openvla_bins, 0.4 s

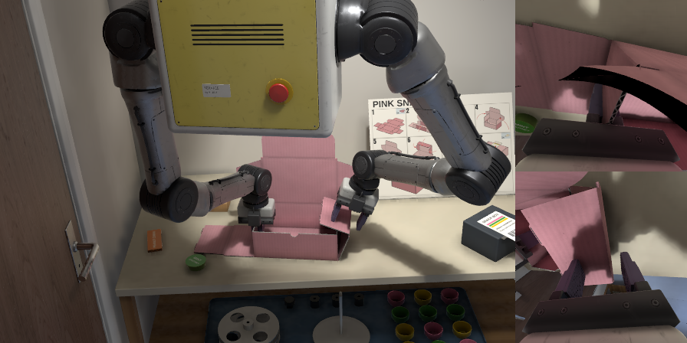R 233 123 1661, -28 81 52, 94 33 0, 58. L 3 173 1761, 7 87 49, 98 2 -18, 3. Base. Camera 1028, -7 -87 -48

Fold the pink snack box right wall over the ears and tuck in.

103 141 141 122 145 98 49 128 128 128 128 128 128 0 128 128 128
